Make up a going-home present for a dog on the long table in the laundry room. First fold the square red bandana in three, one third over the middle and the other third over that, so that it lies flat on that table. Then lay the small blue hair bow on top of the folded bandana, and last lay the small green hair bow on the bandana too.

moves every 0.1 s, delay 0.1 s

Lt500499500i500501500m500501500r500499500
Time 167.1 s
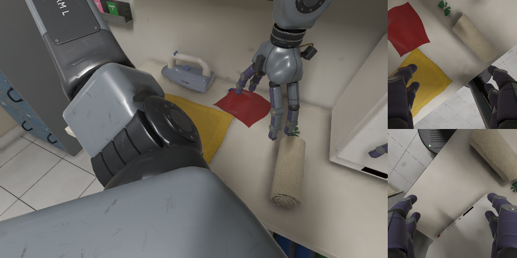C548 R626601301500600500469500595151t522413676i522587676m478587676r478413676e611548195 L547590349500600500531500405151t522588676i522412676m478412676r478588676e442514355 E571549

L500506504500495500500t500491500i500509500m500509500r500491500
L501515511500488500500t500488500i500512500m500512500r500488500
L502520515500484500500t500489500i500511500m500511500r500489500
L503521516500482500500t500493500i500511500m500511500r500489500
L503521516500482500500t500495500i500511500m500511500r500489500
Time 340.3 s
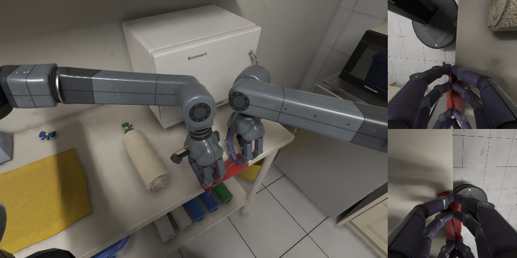C546 R543638350504599484551484415000t522497676i522509676m478511677r478493677e619562287 L513638331514598487449519584000t522504676i522490677m478491677r478510676e400553327 E514547

R501517499508499504500e512504487 L501518499509498507500
R500513499507500503500 L501514499507498505500
R499508499504500502500 L499508500504499503500
R498503500
R496501506500499500500 L497501504500496501500
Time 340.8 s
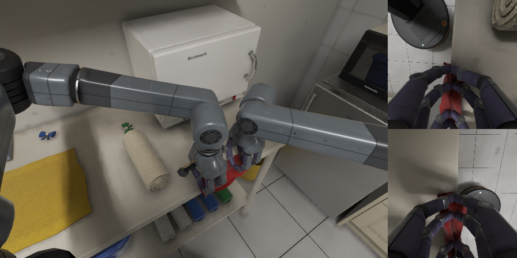C546 R542647350497600499552500415000t522497676i522509676m478511676r478493677e624565281 L512647331503600502445500583000t521504676i522490677m478491677r478510676e408552332 E514547

R493501512500498500500 L495501508500492500500
R491501515500498500500 L495501510500490500500
R490501516500498500500 L494501510499489500500
R490501516500497500500 L494501511499489500500
R491501516 L494502511500490500500
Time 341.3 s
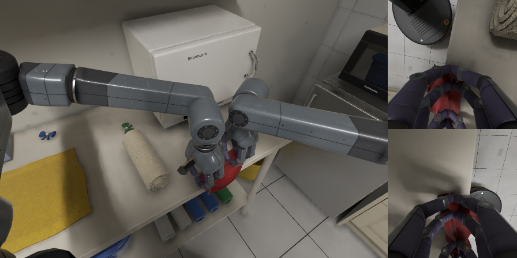C546 R538647357497600498555500417000t522497676i522509676m478511676r478493677e620566285 L510647336502600502432500573000t522504676i522490677m478491677r478510676e407552331 E514547

R492501514500498500500 L495502509500491500500
R493501511500498500500 L495501508500492500500
R496501507
hold
R501501500 L499502501500499501500
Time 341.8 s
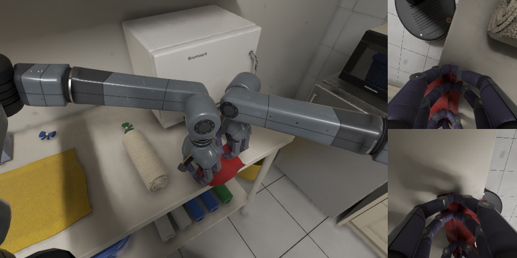C546 R534647363497600498558500418000t522497676i522509676m478511676r478493676e614566290 L508647339503600502423500564000t522504676i522490677m478491677r478509676e405553330 E514547

hold
hold
L499501500500501500500
Rt500518489i500471484m500470484r500529483 L497501500500507500500t500482490i500530483m500530483r500470483
Rt500502496i500490493m500488493r500510493 L495501500500512500500t500498496i500512493m500511493r500489493
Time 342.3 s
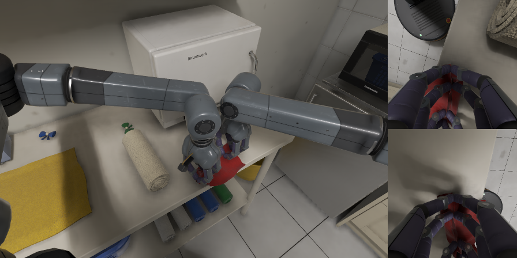C546 R534647363497600498558500418000t522497676i522509676m478511676r478493677e614566290 L508646339502600502425500566000t522504676i522490677m478491677r478510676e405553330 E514547

Rt500484499i500509498m500508498r500489498 L496501500500508500500t500513499i500492498m500491498r500509498
Ri500516500m500514500r500483500 L498501500499503500500t501519501i500486500m500485500r500515500
Rt500484501m500517501r500481501 Lt501519501i500483500m500482501r500518501
Rt500490501m500509501r500490501 L500499500500500500500t500509501i500490501m500490501r500510501
Rt500492501i500505501 Li500497500m500497500r500503500
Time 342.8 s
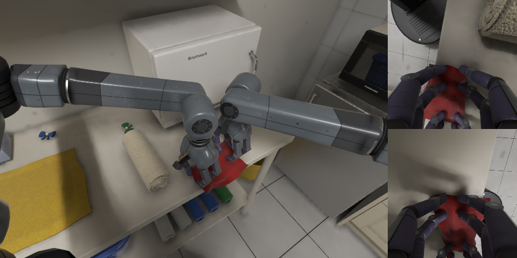C547 R535647363497600498558500418023t522479675i522522675m478524676r478476676e614566290 L507647339502600502431500573030t522525676i522476675m478476676r478524675e403553329 E514547

Rt500495501 L500500500
Rt500496501i500503501 Lt500496499i500506499m500506499r500494499
Rt500501500i500498500m500497500r500503500 Lt500493498i500511497m500511497r500489497
Rt500505499i500492498m500492498r500507498 Lt500492498i500511497m500511497r500489497
Rt500509497i500488496m500488496r500512496 Lt500496499i500505499m500506499r500495499
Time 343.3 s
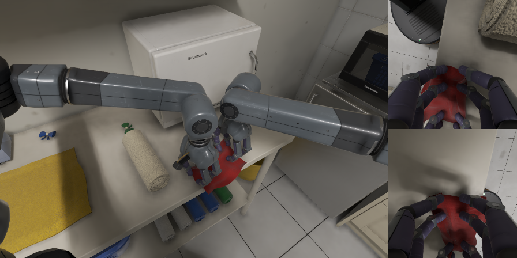C547 R535647363497600498558500418029t522474676i522523676m478524676r478476676e614566290 L507647339502600502431500573019t522520675i522482674m478482674r478518674e403553329 E514547

Ri500490497m500491497r500509497 Lt500499500i500500501m500501501r500500501
Rt500496501i500507502m500507502r500494502 Lt500501501m500498502
Li500498501r500502501
Li500498501m500498501r500502501
Rt500498501i500504501m500503501
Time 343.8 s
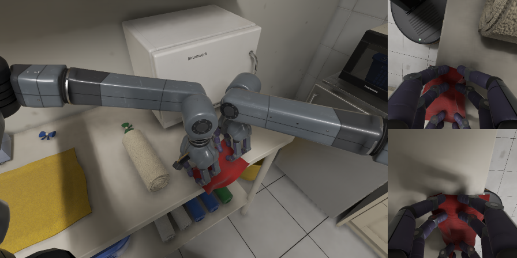C547 R535647363497600498558500418026t522477675i522521675m478523675r478478675e614566290 L507647339502600502431500573016t522519675i522484674m478484675r478516674e403553329 E514547

Rt500499501i500503501 Lr500502501
Rt500499501i500503501 Lt500501501i500499501m500498501
Ri500504501
Rt500498501 Lm500499500
Lt500499500
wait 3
R503500497500502500500t500498501 L497500503500502500500
R505500494500503500500 L495500506500504500500
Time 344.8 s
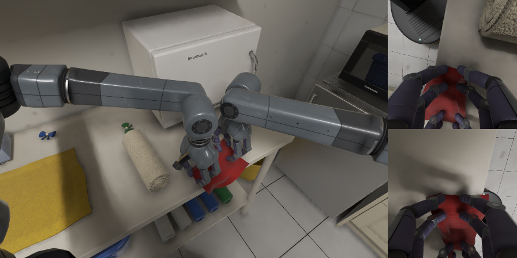C547 R535647363497600498558500418029t522476676i522525676m478525676r478476676e614566290 L507647339502600502431500573018t522519676i522482676m478482675r478518675e403553329 E514547

R503501495500502500500 L496500504
R501499497t500499500 L499498501
R502491498502501501500 L500490498502502502500
R505483498505501502500t500500499i500500501 L502482496504504505500
R510479494508501503500t500501499i500499500 L505479490506504508500e516484509
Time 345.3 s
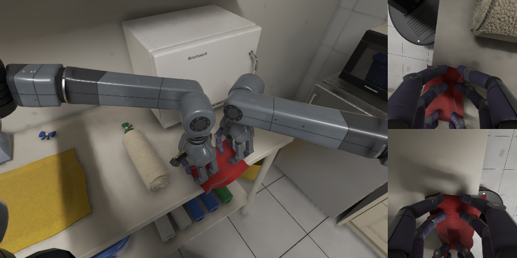C547 R536646361497600499555501416033t522474677i522526676m478525676r478476676e617566287 L505646341502600502434500575018t522519676i522482676m478482675r478518675e402552328 E514547

R512480491510502504500 L506481487507504509500t500506500i500494500m500494500r500506500e523482511
R509488493t500501500 L504489491505503506500
R502496498502500501500i500499499
R498500501
hold
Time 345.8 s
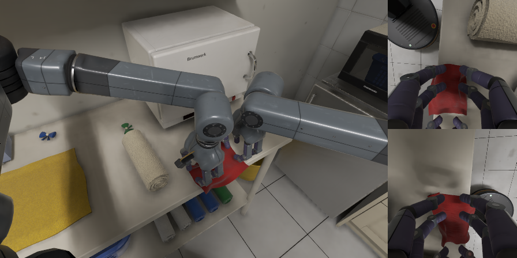C546 R540638359492599512553514416031t522475676i522525676m478525676r478476676e625564280 L506638337491599512441485579029t522524676i522476676m478476675r478524675e409546333 E514547

R500500500
L502499499
L502499499
R501500499 L502499499
hold
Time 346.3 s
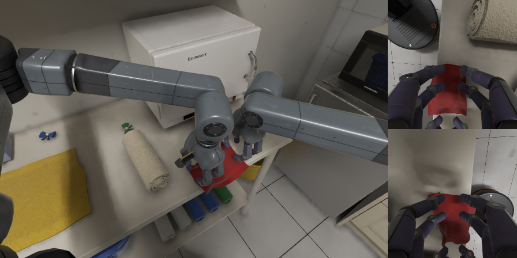C546 R540638358493599512553514416030t522475676i522524676m478525676r478476676e626564279 L507638337491599512441485579029t522525676i522476676m478476675r478524675e409546332 E514547

hold
hold
R506499496506500503500t500497500i500503500m500503500r500497500 L502499494505501504500t500503500i500497500m500497500r500503500
R511499492511501507500t500493500i500507500m500507500r500492500 L504499489511503508500t500507500i500493500m500492500r500507500
R514500488513501509500 L507499485514503509500i500493500
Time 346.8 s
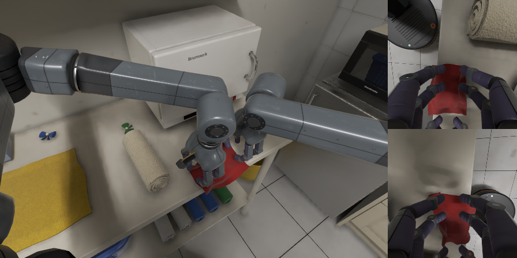C547 R541638358491598516552518417031t522475676i522525676m478525676r478475676e629564275 L508638336489598515441482579031t522525676i522475676m478475675r478525675e413545333 E514547

R516501487514501509500 L508500484514503509500
R515503487514501509500 L507502484513503510500
R513503488514501509500 L506503485513502510500
R513503488514501509500 L505504486513502509500
R513504489514501509500 L505505486513503509500
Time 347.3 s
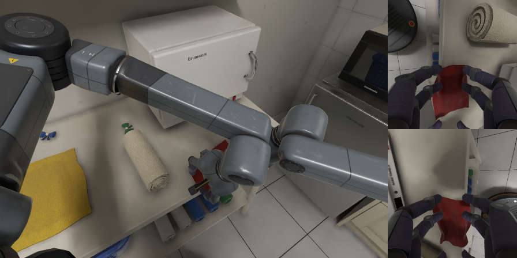C546 R548638353477590538546545423044t522468676i522531676m478531676r478468676e642567250 L510638329475589538451455574044t522531676i522469676m478468676r478531675e435542339 E514547

R513508490514500508500 L506509486513503509500
R512512490514500508500 L505514486513502509500
R511517492513501508500 L504518488513501508500
R509520494512500508500 L503521491512501507500e551509490
R507520495511500507500 L502520493510501506500e549502486
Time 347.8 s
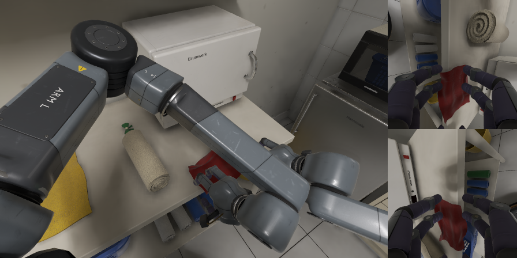C546 R555643347465570562535572440044t522468676i522531676m478531676r478468676e646569227 L513644322463569562464428559044t522531676i522468676m478468676r478531675e463547338 E514547

R505517495509500505500 L502515494508501505500e537504488
R502510497505499503500 L501508497e517506494
L499503499501500501500
R499500501
hold
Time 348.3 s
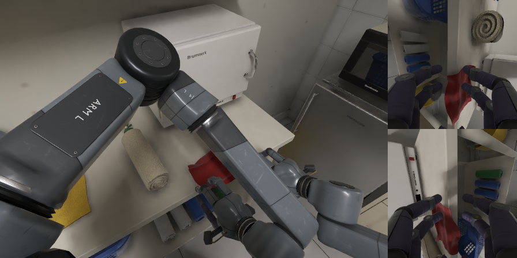C546 R557648346459558570529581450044t522468676i522531676m478531676r478468676e645571220 L513649320459558570471419550044t522531676i522468676m478468676r478531675e479547334 E514547

hold
hold
R499500501
L498501501
R499500501
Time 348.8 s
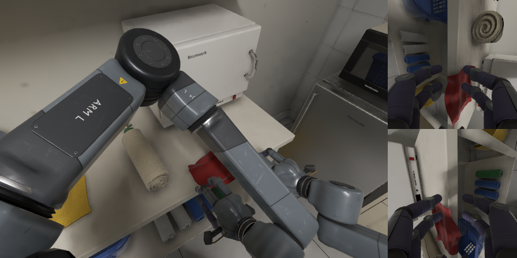C546 R557648346459558570530581450044t522468676i522531676m478531676r478468676e645571220 L513649320459558570471419550044t522531676i522468676m478468676r478531675e479547333 E514547

hold
hold
R496501502t500504500i500497500m500496500r500503500 L496503504t500502500i500498500m500498500r500502500
R492502504t500512500i500489500m500488500r500511500 L492506510
R490502506t500512500i500489500m500488500r500511500 L491506513
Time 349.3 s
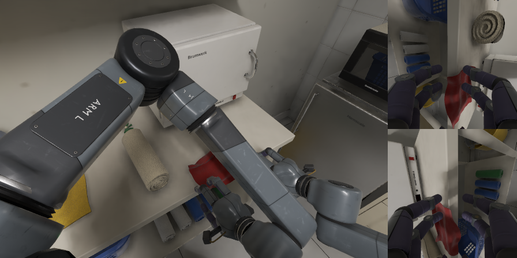C546 R556648346459558570530581450044t522468676i522531676m478531676r478468676e645572221 L513649320459558570471419550044t522532676i522468676m478468676r478531675e479547334 E514547

R491502508t500505500i500490500m500495500r500511500 L491505513
R494502507t500504500i500495500m500495500r500505500 L493502510
R497501505t500502499i500498499m500497499r500502499 L496500507
R498501503t500508497i500491496m500488496r500508496 L498499503
R499501502t500502499i500497499m500496499r500503499 L499498501
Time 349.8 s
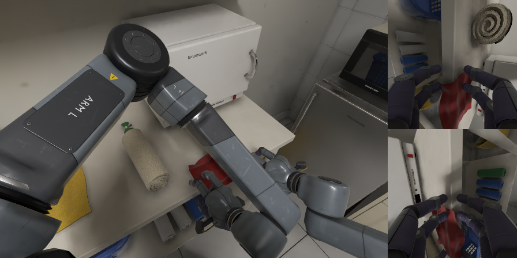C547 R552649350459558570529581450018t522481676i522519676m478519676r478481676e644575226 L508652327459558570471419550048t522533676i522467676m478466676r478533675e474546335 E514547

Rt500505499i500492498m500492498r500509498
R499500500t500508497i500488496m500489495r500512496
Rt500497502i500504502m500505502r500496502
Ri500508503m500508503r500492503
Ri500511505m500509504r500491504
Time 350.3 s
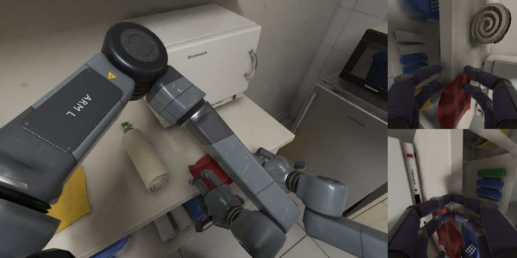C546 R552650350459558570529581450001t522489673i522510673m478511673r478489673e644576226 L508651327459558570471419550048t522533676i522467676m478466676r478533675e474546335 E514547

Ri500504501m500503501r500497501
hold
R499500500 L499500500
hold
hold
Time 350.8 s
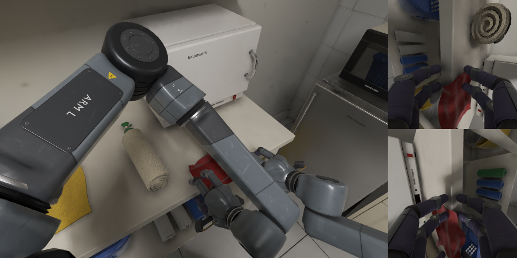C547 R552650350459558570530581450016t522483676i522518676m478518676r478482676e644576227 L508651327459558570471419550048t522533676i522467676m478466676r478533675e474546335 E514547

hold
R500499500 L500498499t500493500i500508500m500507500r500494500
L501497498t500488500i500512500m500511500r500489500
R500498499 L502496498t500488500i500512500m500511500r500489500
R500498499 L502496497t500495500i500499499m500511500r500490500
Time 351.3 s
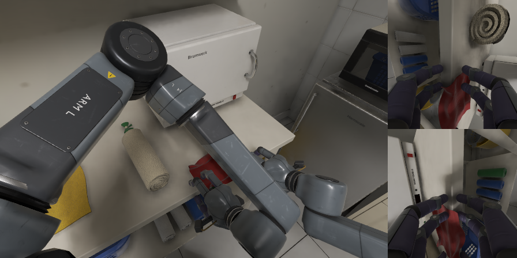C547 R551650350459558570530581450016t522483676i522518676m478518676r478482676e644576227 L508651327459558570471419550036t522527676i522472676m478472676r478528675e474545335 E514547

R500498500 L501496497t500495500i500497499m500504500r500496500
R500498500 L502496497i500495500m500504500r500496500
R500498500 L502496496t500495498i500511498m500506498r500494498
L502497496t500489495i500524493m500518493r500483493
R500499500 L502499497t500500501i500504501m500500501r500500501
